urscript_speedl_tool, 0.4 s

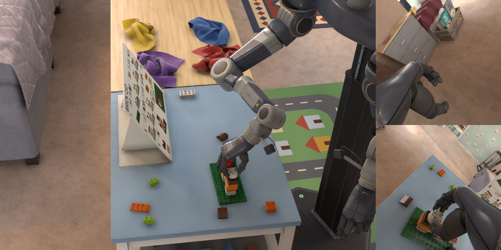R 133 1254 1180, 0 100 0, -99 0 -14, 24, tips 15 26 124, 24 66 125, 5 66 125, -10 43 56, -22 42 50. L 425 1176 893, 0 100 0, 53 0 85, 43, tips 15 -18 124, 23 -75 125, 7 -76 125, -10 -41 66, -21 -39 60. Base. Camera 2138, -1 66 75, 100 1 0

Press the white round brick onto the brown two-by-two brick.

speedl(in_tool([0.003, -0.001, 0.016, 0.00, 0.00, 0.02]), a=5) # right
rq_move(230) # right
set_thumb([0.002, 0.003, 0.001]) # right
set_index([-0.002, -0.005, -0.002]) # right
set_middle([0.003, -0.004, -0.002]) # right
set_ring([0.000, 0.000, 0.000]) # right
set_little([0.000, 0.000, 0.000]) # right
speedl(in_tool([0.000, 0.000, 0.000, 0.00, 0.00, 0.00]), a=5) # left
rq_move(140) # left
set_thumb([0.000, 0.000, 0.000]) # left
set_index([0.000, 0.000, 0.000]) # left
set_middle([0.000, 0.000, 0.000]) # left
set_ring([0.000, 0.000, 0.000]) # left
set_little([0.000, 0.000, 0.000]) # left
set_base([0.000, 0.000, 0.000])
